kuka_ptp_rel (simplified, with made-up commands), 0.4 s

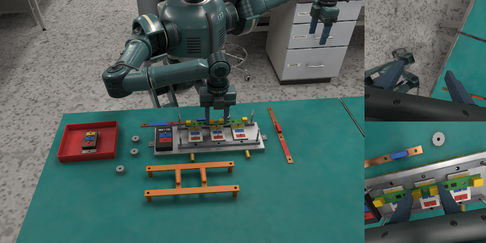R joints 96 42 -85 106 -83 98 -88, 437 -160 79, 0 0 -100, 46 89 0, 48. L joints 131 70 -100 109 114 -111 110, 362 339 207, 0 -3 -100, 92 -38 1, 80. Torso joints 242. Base. Camera 1084 -616 780, -66 34 -67, 49 87 -4

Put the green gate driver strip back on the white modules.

R: PTP_REL {A1 -0.47, A2 -0.10, A3 -0.27, A4 0.02, A5 -0.50, A6 -0.47, A7 0.04}
R: GRIP(38.3)
